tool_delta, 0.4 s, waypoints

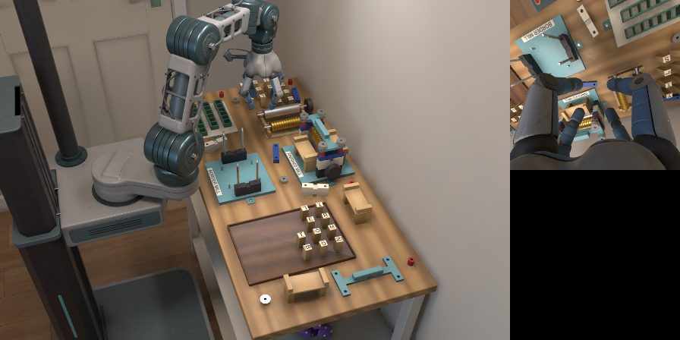R 22 956 1353, 1 100 -6, 76 3 65, 63, tips 0 -42 157, 41 0 157, 0 41 157, -41 0 157. Base. Camera 1141, 0 68 74, 100 0 0

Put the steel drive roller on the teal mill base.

R511600557497504464502t500499500i501500500m500501500r499500500 B500500500
